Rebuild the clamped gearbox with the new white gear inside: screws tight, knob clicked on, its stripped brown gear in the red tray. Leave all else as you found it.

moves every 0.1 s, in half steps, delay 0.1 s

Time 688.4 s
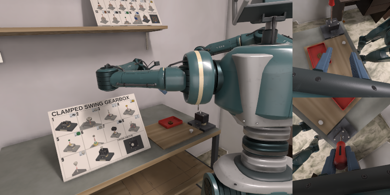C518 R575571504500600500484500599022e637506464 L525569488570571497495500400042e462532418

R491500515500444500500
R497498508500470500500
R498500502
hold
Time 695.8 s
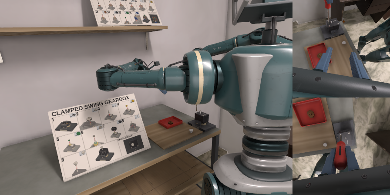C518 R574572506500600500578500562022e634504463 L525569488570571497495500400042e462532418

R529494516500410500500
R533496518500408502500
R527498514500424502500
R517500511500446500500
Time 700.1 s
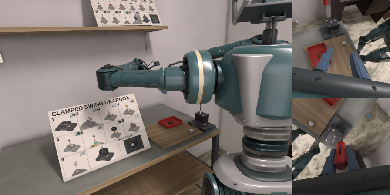C518 R581577511500600498515501599022e639511466 L525569488570571497495500400042e462532418

R500504498504504500500
R500504498504522500500
R500504500502540500500
R500504502500550500500
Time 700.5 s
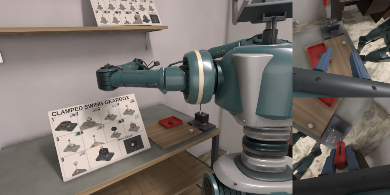C518 R581577510500600500529500596022e640510466 L525569488570571497495500400042e462532418

R502504502500552500500
R502504500502552500500
R502504500502554500500
R500504500502554498500
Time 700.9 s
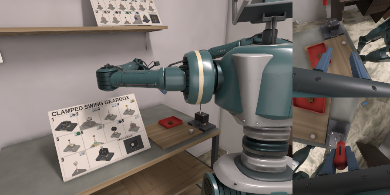C518 R581577510500600500562501579022e640509465 L525569488570571497495500400042e462532418

R500504500502554498500
R500504500502554498500
R500504502500552498500
R500504502500540498500
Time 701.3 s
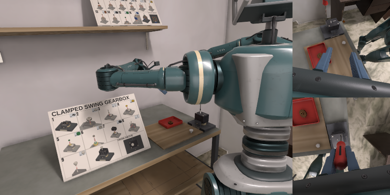C518 R581577510500600500586500551022e639508465 L525569488570571497495500400042e462532418

R502504500502528500500
R502504500502522500500
R500504502500520498500
R500504502500520498500
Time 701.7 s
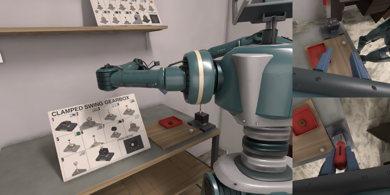C518 R581577510500600499593500536022e639507465 L525569488570571497495500400042e462532418

R500504500502518498500e496490494
R504504500502520500500
R504504502500520500500
R500504502500520498500
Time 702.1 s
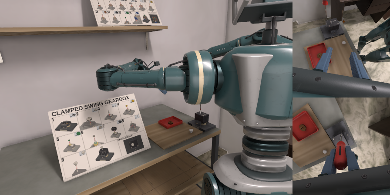C518 R581577510499600500597501525022e639506464 L525569488570571497495500400042e462532418

R502504498502520498500
R502504500502520498500
R502504502500520498500
R502504502500520498500
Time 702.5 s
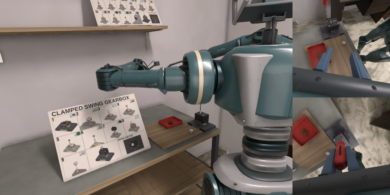C518 R581577510499600500599501513022e638505464 L525569488570571497495500400042e462532418

R502504502500520498500
R502504502500520498500
R500500500500496500500
hold
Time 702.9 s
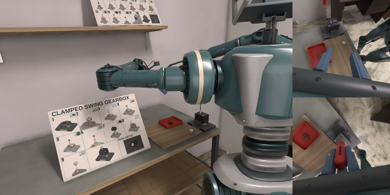C518 R581577510499600500600501506022e638505464 L525569488570571497495500400042e462532418

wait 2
R500500500
R500498500 L504500500
R502484500500498500500 L520502499
R504466500500492500500 L542504497
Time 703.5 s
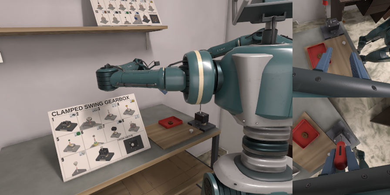C518 R581575510499600500600501509022e638505464 L527569488571571497495500400042e462532419

R524456494500488502500 L570506495
R543460487500480506500 L588508496
R535476485503452514500 L598508495
R509494479507422520500 L600508495
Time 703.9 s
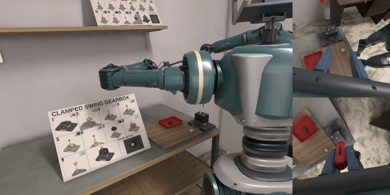C518 R587568509496600500598504521022e645500463 L541570487570571497495500400042e464532423

R492508478512408523500 L598510493
R488512479514406525500 L594510493e526496554
R488514477518408525500 L576506495
R486514475524408524500e552526502 L554502498
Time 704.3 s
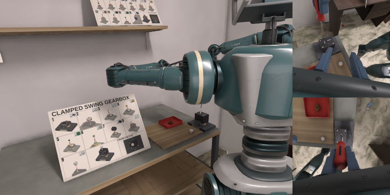C518 R586570504479598501563513577022e658503464 L561572486570571497495500400042e468533434

R486512473530410524500 L526502498
R484512473532412522500
R486512475536412522500 L500500500
R486510475540414521500 L500500500
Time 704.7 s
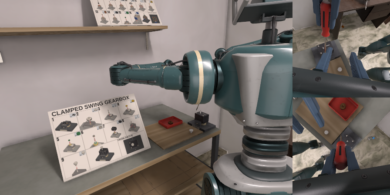C518 R583572499463593502501498600022e669509464 L566573486570571497495500400042e471532438

R488512477542416523500
R488512477546416523500
R488510477550420521500e536544493
R488510473556422520500e537540489
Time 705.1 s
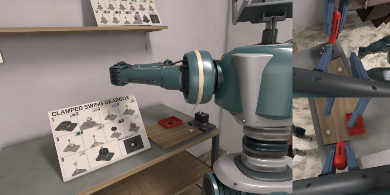C518 R581575494446584503447464577022e678520464 L567573486570571497495500400042e471532438

R486510473558426520500e533544490
R490510477556432520500e533546488
R493508482547446517500e523540490
R495506488535462512500
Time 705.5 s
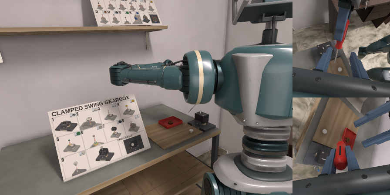C518 R578578489432573504428432517022e687531462 L566573486570571497495500400042e471532438

R495500490520480505500
R498500496
R500500502500498500500
hold
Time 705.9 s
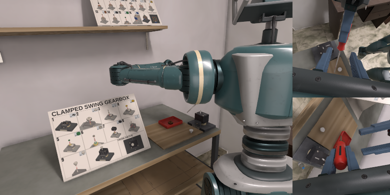C518 R578578488430571504429430504022e687532461 L566573486570571497495500400042e471532438

R500500500500500500500
R500500498
hold
hold
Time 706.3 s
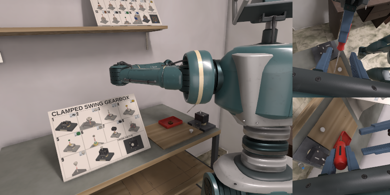C518 R578578488430571504429430504022e687532461 L566573486570571497495500400042e471532438

hold
L514514499
L528528498
L538538497
L536536499
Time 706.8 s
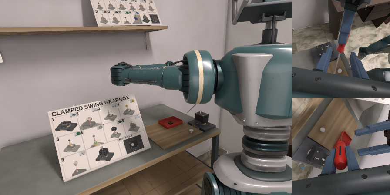C518 R578578488430571504429430504022e687532461 L570576486570571497495500400042e473534441

L534534498
L528528498
L516516499
hold
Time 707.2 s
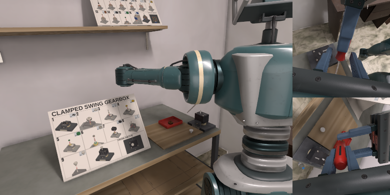C518 R578578488430571504429430504022e687532461 L576583485570571497495500400042e476535445

hold
L498500500500500500460
L500500500500500500460
L500500500500500500463
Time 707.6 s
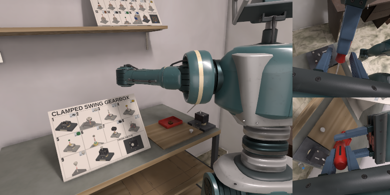C518 R578578488430571504429430504022e687532461 L577583485570571497495500400033e476536445

hold
hold
hold
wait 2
R500500500500500500516
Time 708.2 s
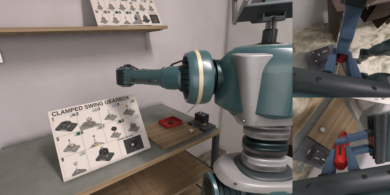C518 R578578488430571504429430504022e687532461 L577583485570571497495500400021e476536445

hold
hold
hold
hold
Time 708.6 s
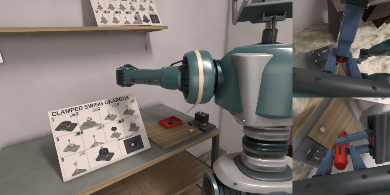C518 R578578488430571504429430504038e687532461 L577583485570571497495500400021e476536445

hold
R510492499
R526476498
R548458497500500500503
R570446495500500498500
R590464492499500488500
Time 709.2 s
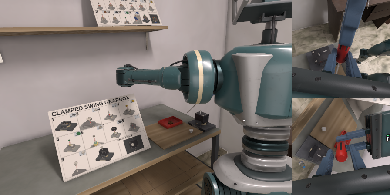C518 R585572487430571504429430504041e696530456 L577583485570571497495500400021e476536445

R601498489498498474500
R609526486497498464500e543472461 L490506501498498500500
R609538482497500462500 L472520502496496502500
R611542482497500460500 L444528506483480511500
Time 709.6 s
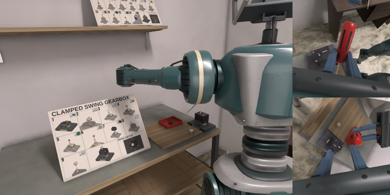C518 R604571485442581503419441504041e703526450 L577584485570571497496500400021e476536445

R611544482497500460500 L420524510462454525500
R613544484497500460500 L405518513448434534500
R613542484497500460500e524488468 L399516511447424538500
R611540484495498460500 L397516511453420537500
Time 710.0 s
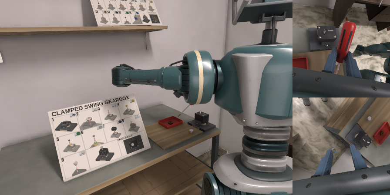C518 R627580482466594503406466505041e711524442 L561589487560580498526477406021e472534440

R611538484497498460500 L397516511457416537500e488474477
R601534485497500464500 L395516512461412537500
R579526488498500472500 L397514511467410536500
R548516493499500482500 L397512513475410536500
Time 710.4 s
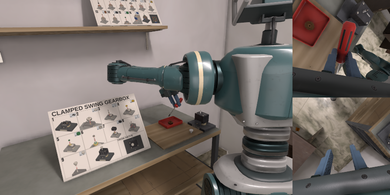C518 R652588479495600501400494505041e716523435 L537593489535594499585468457021e468529433

R520508497 L395512514480410535500
R504502500 L399514511484408535500
L403518511490406535500
L422526510496426528500
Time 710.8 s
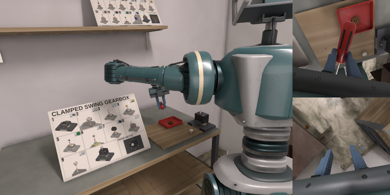C518 R656589478500600500400500505041e716524434 L517595491513599500598487516021e467529431

L454538505499462516500e502500504
L482536501
hold
L500504500500500500500
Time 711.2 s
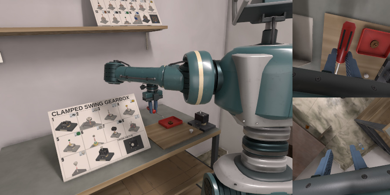C518 R656589478500600500400500505041e716523434 L506602492500600500588500548021e467529431

hold
hold
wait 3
L500520500
L500542500
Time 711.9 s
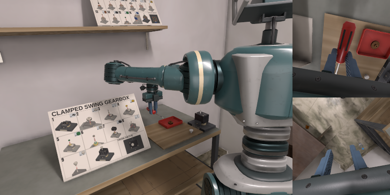C518 R656589478500600500400500505041e716523434 L506603492500600500588500548021e467529431

L500560500
L500568500
L500572500
L500572500
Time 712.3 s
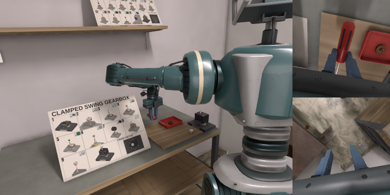C518 R656589478500600500400500505041e716523434 L506616492500600499588500548021e469533434

L500562500
L500548500
L500526500
hold
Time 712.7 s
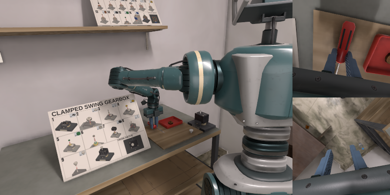C518 R656589478500600500400500505041e716523434 L506628492500600500588500548021e470537437

hold
hold
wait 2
L500504500
L500508500
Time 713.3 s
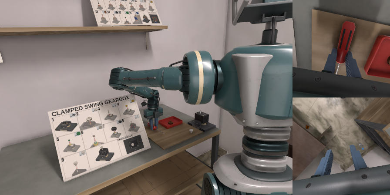C518 R656589478500600500400500505041e716523434 L506628492500600500588500548021e470537437

L500510500
L502510500
L500500498
L500498498
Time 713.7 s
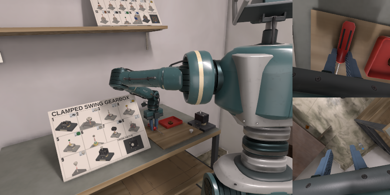C518 R656589478500600500400500505041e716523434 L506629492499600501587500548021e471537437

hold
hold
hold
hold
L500500500500500500519
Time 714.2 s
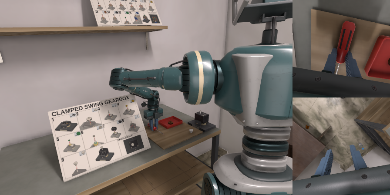C518 R656589478500600500400500505041e716523434 L506629492500600500588500548021e471537437

hold
hold
hold
hold
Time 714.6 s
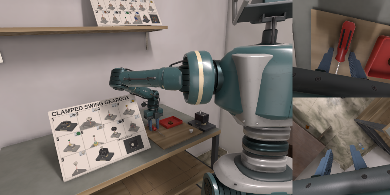C518 R656589478500600500400500505041e716523434 L506629492500600500588500548040e471537437

hold
L502494500
L502474500
L504450500500500500503
L514426497500504500500
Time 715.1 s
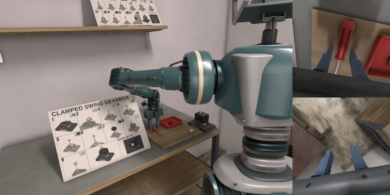C518 R656589478500600500400500505041e716523434 L507625492500600500588500548041e470535436

L529424492500516500500
L549444486500542500500
L567474481500564500500
L583490478500574500500e519494535
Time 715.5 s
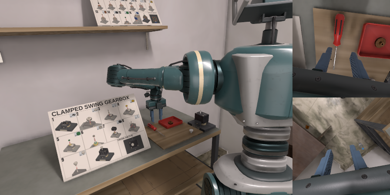C518 R656589478500600500400500505041e716523434 L514612490500600500596500529043e470533436

L589498478500576500500e527494544
L591500477500574500500e535494548
L590502475500574500500
L590500475500574500500
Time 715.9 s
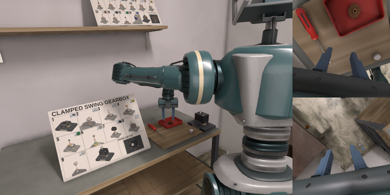C518 R656589478500600500400500505041e716523434 L533612485500600500597500475043e476531446

L590500475500574500500
L590500475500574500500
L584500476500570500500
L567500481500554500500e547498541
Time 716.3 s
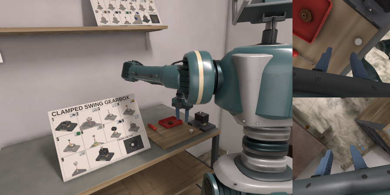C518 R656589478500600500400500505041e716523434 L550612481500600501574501433043e484532454

L543500487500536500500e534496526
L520500495500518500500e515496511
hold
hold
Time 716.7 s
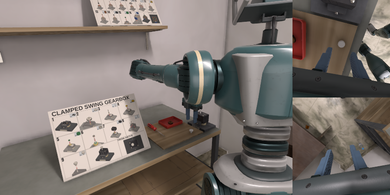C518 R656589478500600500400500505041e716523434 L560612478500600501551501414043e491531460

L500500500
hold
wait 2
L500520500
L500540500
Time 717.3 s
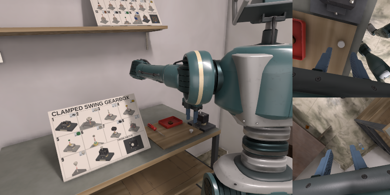C518 R656589478500600500400500505041e716523434 L560612478500600501551501414043e491531460

L500556500
L500562502
L500558500
L500544500
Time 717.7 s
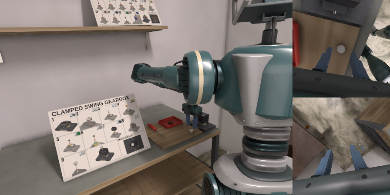C518 R656589478500600500400500505041e716523434 L560622478500600500551500414043e493537461

L500524500
L500510500
hold
L500500500500500500460
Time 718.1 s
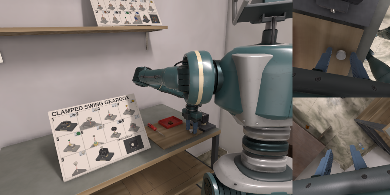C518 R656589478500600500400500505041e716523434 L560628479500600501551501414043e494541462

L500498500500500500460
L500498500500500500460
hold
hold
